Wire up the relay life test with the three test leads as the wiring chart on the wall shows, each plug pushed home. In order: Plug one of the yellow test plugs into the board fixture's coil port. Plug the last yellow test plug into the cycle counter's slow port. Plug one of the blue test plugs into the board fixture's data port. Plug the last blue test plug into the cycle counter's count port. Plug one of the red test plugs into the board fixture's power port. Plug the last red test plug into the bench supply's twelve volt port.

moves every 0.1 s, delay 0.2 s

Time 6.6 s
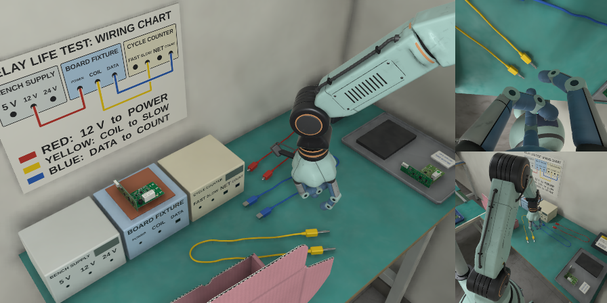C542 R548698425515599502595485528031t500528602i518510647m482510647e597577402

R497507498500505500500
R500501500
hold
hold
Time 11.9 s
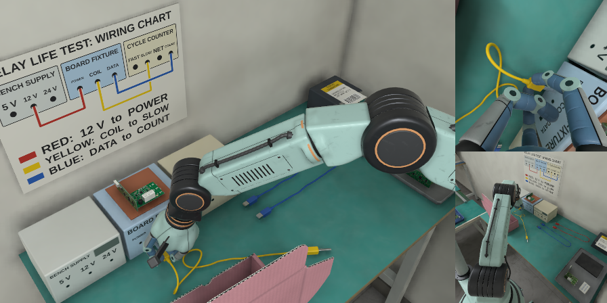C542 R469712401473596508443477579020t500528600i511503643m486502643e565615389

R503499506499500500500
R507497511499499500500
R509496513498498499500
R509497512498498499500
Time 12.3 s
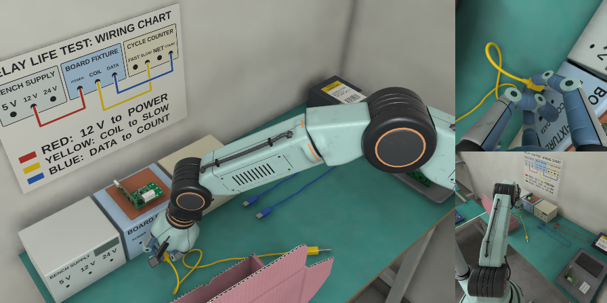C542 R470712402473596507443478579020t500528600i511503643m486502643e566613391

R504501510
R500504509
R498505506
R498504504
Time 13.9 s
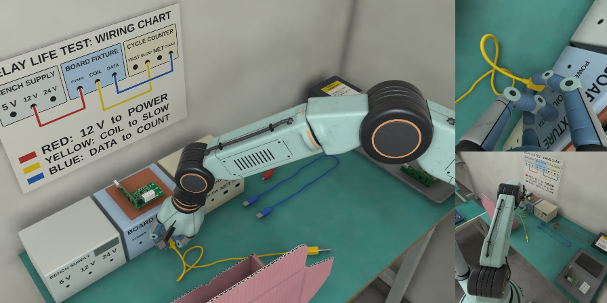C542 R471713410472596507442477578020t500528600i511503643m486502643e566614394

R498501502509502507500
R497500502509502508500
R497500502508502507500
R498500502505501505500
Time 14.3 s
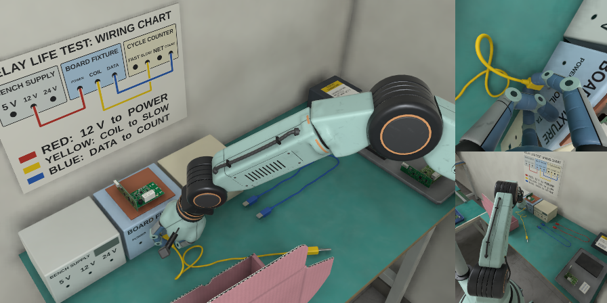C542 R470713411462590520447461575020t500528600i511502642m486501643e567610392

R498500502
R497499503
R497499504
R496500505
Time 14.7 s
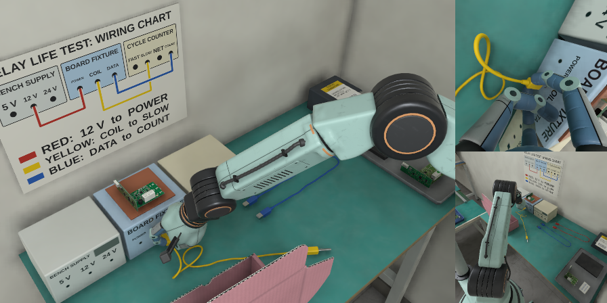C542 R469713412459588524449456574020t500528600i511502642m486501643e567610391

R495500507
R495500507
R494500508
R494501508
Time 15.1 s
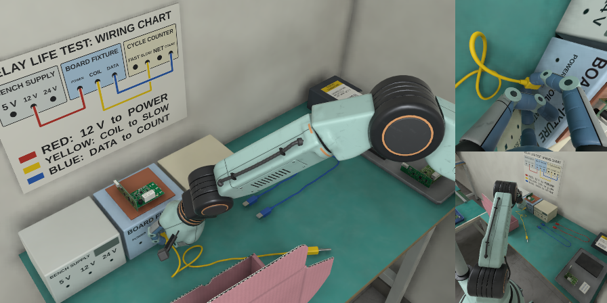C542 R468713413459588524449456574019t500528600i511499641m486498642e567611392

R494501509
R494500509
R494500508
R496501506
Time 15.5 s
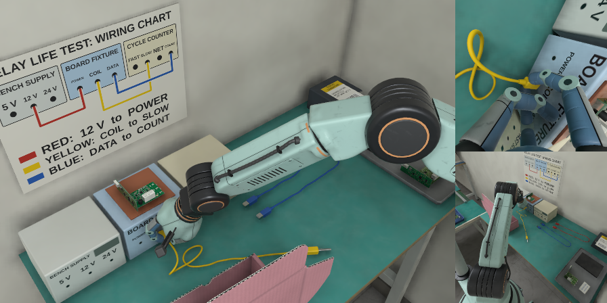C542 R466713416459588524449456574020t500528600i511498641m486497641e566613393

R497501504
R502501499
R506501494
R505501494
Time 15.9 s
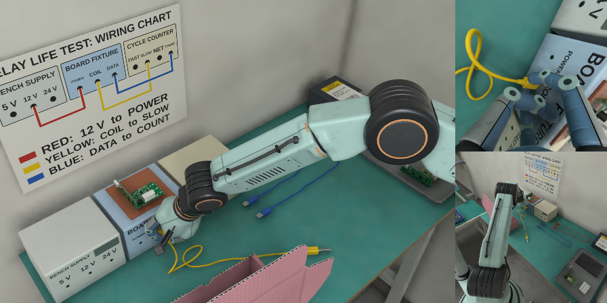C542 R466713416458588524449455574020t500528600i511499641m486497641e566612392

hold
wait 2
Ri496502496m503502497
Rt500500501i509505498m491505498
hold
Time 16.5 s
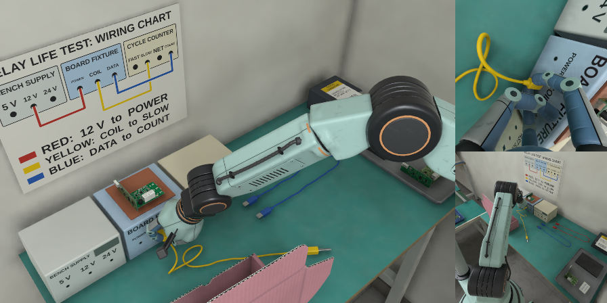C542 R467713414458588524449455574020t500528600i511504643m486503643e567611392

Rt500500502i509504498m491504498
Ri507504502m496504502
Ri502502504m501503504
Ri496500503m506501503
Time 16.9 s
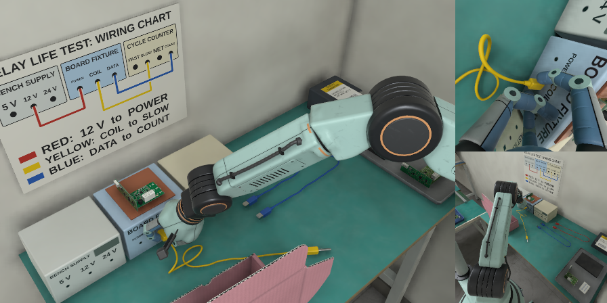C542 R468713414458588524449455574033t500528602i520509640m477507641e567611392

Ri496500503m505501503
Ri497500503
hold
hold
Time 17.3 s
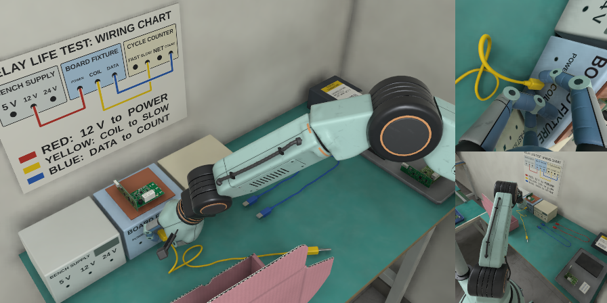C542 R468713414459588524449455574032t500528602i519510645m481510645e567611392

hold
R506487499499502500500
R513474498498505501500
R524468497493514502500
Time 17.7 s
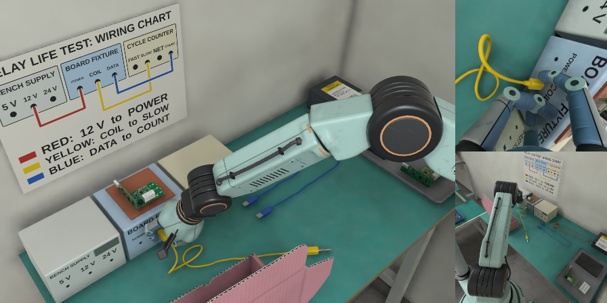C542 R468713414459588524449456574031t500528603i518511647m482511646e568609392

R533470497487523502500
R538479497485528500500
R541490497485530499500
R542497497486531498500
